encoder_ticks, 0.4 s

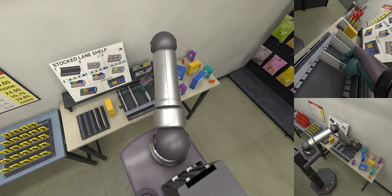R joints 25 72 -7 75 49 63 -152, 513 -139 60, 4 4 -100, 5 100 5, 0, tips 15 40 124, 24 54 125, 6 54 125, -10 42 56, -22 42 51. Torso joints 911. Base. Camera 3 120 901, 45 -24 -86, -47 -88 0
2337,2867,1966,2905,2610,2768,319,0,15,40,124,24,54,125,6,54,125,-10,42,56,-22,42,51,911,0,0,2048

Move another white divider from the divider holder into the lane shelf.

2336,2889,1964,2881,2604,2776,334,0,16,52,119,22,48,123,6,49,122,-10,42,56,-21,41,51,911,0,0,2048
